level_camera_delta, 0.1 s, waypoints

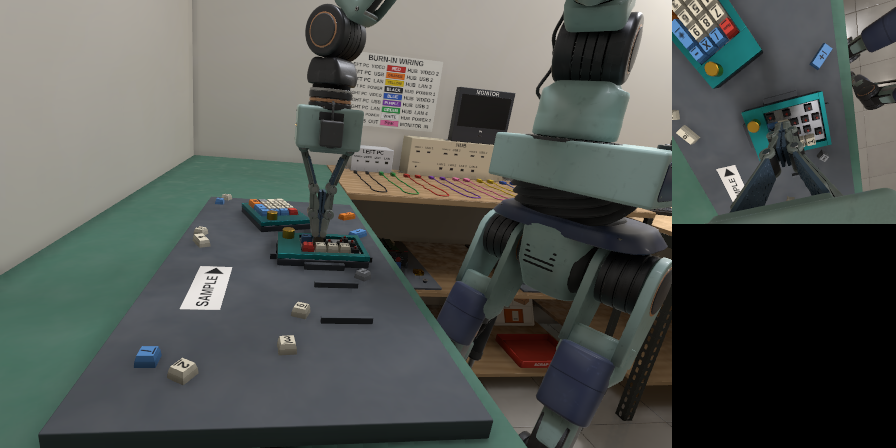R -10 183 597, 0 100 -1, 99 0 14, 0. Camera 253, 3 29 96, 100 -10 0

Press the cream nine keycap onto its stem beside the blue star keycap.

R500493493500499501523
